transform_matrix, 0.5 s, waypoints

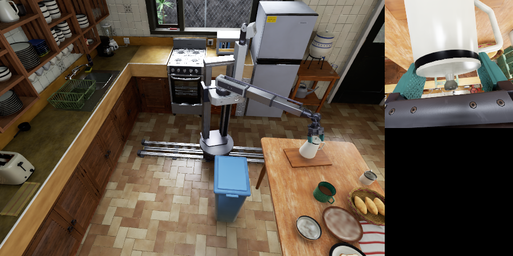R 790 542 89, 54 -1 -84, 2 100 0, 86. Base. Camera 1700 -590 1297, -71 12 -69, 18 98 -2
matrix: -0.843 0.019 0.538 0.790 0.018 1.000 -0.008 0.542 -0.538 0.003 -0.843 0.089; gripper: 0.086
base: 0.000 0.000 0.000

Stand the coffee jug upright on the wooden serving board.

matrix: -0.835 0.020 0.550 0.789 0.018 1.000 -0.009 0.542 -0.550 0.002 -0.835 0.055; gripper: 0.076
